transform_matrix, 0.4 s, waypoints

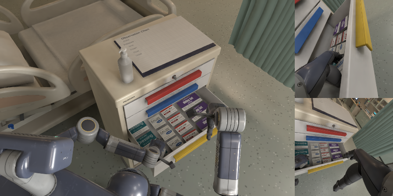R 389 -447 453, 0 0 -100, 100 0 0, 96, tips 15 -12 123, 21 106 124, 4 106 125, -13 107 122, -28 104 102. L 412 -253 51, 6 12 -99, -97 25 -3, 84, tips 14 3 125, 21 -96 125, 4 -96 125, -12 -97 122, -28 -97 106. Camera -81 -311 1165, 61 13 -78, 19 -98 -2
right matrix: 0.000 1.000 -0.003 0.389 1.000 0.000 0.003 -0.447 0.003 -0.003 -1.000 0.453; gripper: 0.096; thumb: 0.015 -0.012 0.123; index: 0.021 0.106 0.124; middle: 0.004 0.106 0.125; ring: -0.013 0.107 0.122; little: -0.028 0.104 0.102
left matrix: -0.244 -0.968 0.062 0.412 -0.961 0.250 0.122 -0.253 -0.134 -0.029 -0.991 0.051; gripper: 0.084; thumb: 0.014 0.003 0.125; index: 0.021 -0.096 0.125; middle: 0.004 -0.096 0.125; ring: -0.012 -0.097 0.122; little: -0.028 -0.097 0.106

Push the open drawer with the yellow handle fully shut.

right matrix: 0.026 1.000 0.000 0.391 0.997 -0.026 0.078 -0.452 0.078 -0.002 -0.997 0.434; gripper: 0.083; thumb: 0.015 0.000 0.124; index: 0.021 0.094 0.125; middle: 0.004 0.094 0.125; ring: -0.013 0.095 0.122; little: -0.028 0.095 0.107
left matrix: -0.244 -0.968 0.062 0.412 -0.960 0.250 0.122 -0.254 -0.134 -0.029 -0.991 0.073; thumb: 0.015 0.002 0.125; index: 0.021 -0.096 0.126; middle: 0.004 -0.097 0.125
